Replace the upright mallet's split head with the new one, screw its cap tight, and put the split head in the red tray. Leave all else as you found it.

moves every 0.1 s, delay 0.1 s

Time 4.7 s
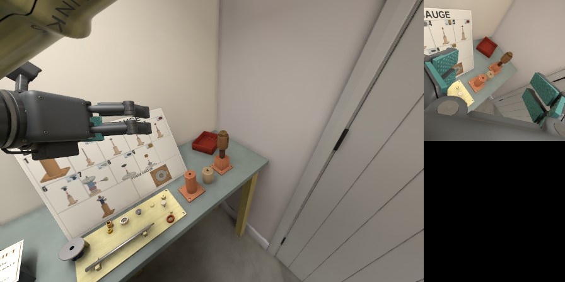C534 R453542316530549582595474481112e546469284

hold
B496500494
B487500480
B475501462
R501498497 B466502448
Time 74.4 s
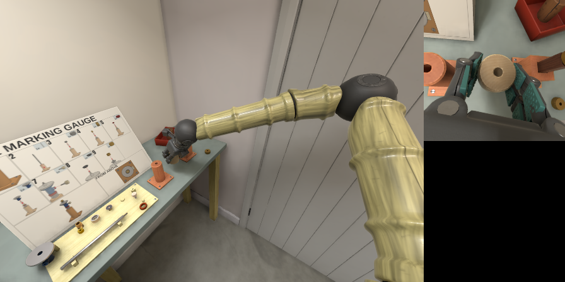C534 R453615384459580544573500568050e591536341

R500452501500516500500
R501453502501517500500
R502457503501515500500
R503463504501513500500
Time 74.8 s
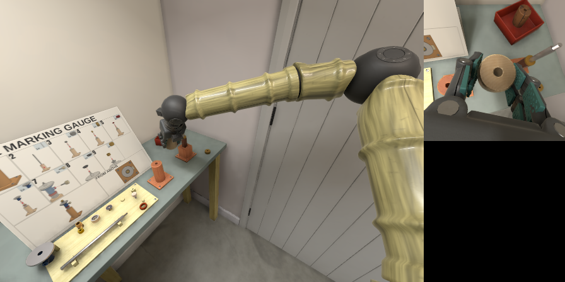C534 R453594384470580552587500549050e586522335

R503473503501510500500
R501483502501507500500
R501491501
R501496501500501500500
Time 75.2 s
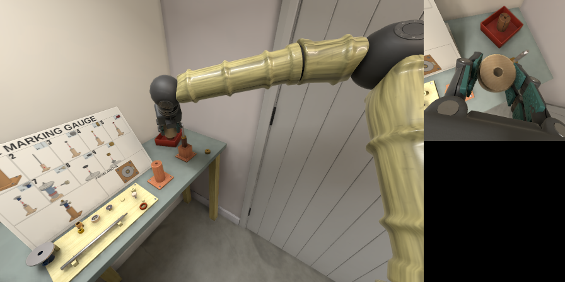C534 R454582386479579557594500535050e583513331

R500499500
hold
hold
hold
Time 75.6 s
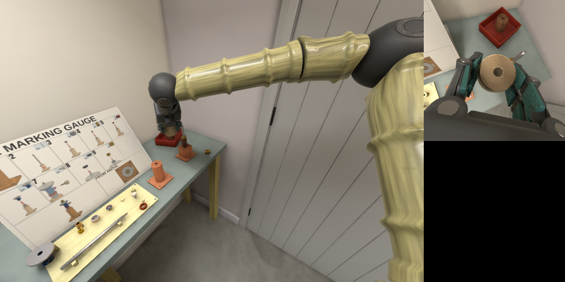C534 R454581386479579557594500534050e582513331

R502497504
R503493509
R505489516
R508485522
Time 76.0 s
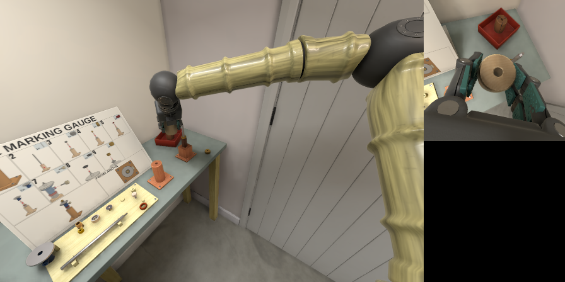C534 R455580388479579557594500534050e583513331

R511485529
R512487533
R511494532
R509500527e503511506
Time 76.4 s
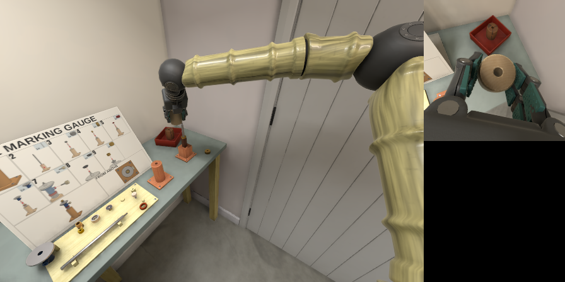C534 R459574400479580557594500534050e585514331

R506506519e502511506
R504509511
R502511505
R500513501
